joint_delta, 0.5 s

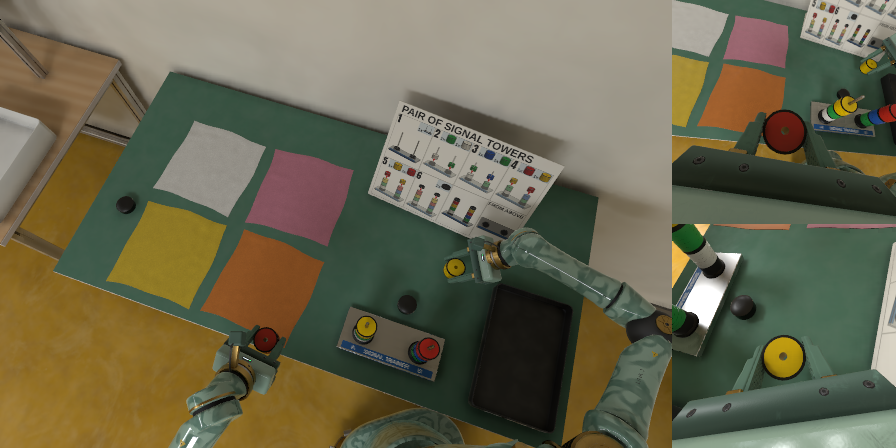R joints 84 60 -83 97 130 -63 -37, 541 -216 883, 14 64 -75, 98 -21 1, 49. L joints 105 80 -73 127 119 -77 31, 478 264 1075, 51 -43 -75, -65 -76 0, 49. Torso joints 252. Base. Camera 342 155 2005, 34 -10 -94, -28 -96 0

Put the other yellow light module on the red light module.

R591525525609538416635494 L500500500500500500500494
